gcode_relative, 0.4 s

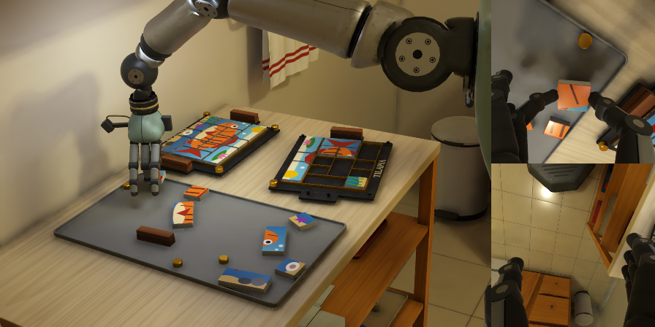R 405 73 1057, 0 0 -100, 0 100 0, 126, tips 0 -75 145, 23 74 147, 0 74 147, -23 74 147. L 280 798 899, -1 -1 -100, 99 14 -1, 36, tips 0 28 144, 23 -81 144, 0 -26 146, -23 -84 142. Base. Camera -1057 202 1632, 86 25 -45, 25 -97 -6

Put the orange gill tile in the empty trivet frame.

T1 G91 G1 X-0.3 Y-0.4 Z0.2
T2 G91 G1 X19.3 Y-54.1 Z8.3 A0.0 B0.4 C25.7 S21.6
T2 M100 (ring) 0.0 3.7 1.5
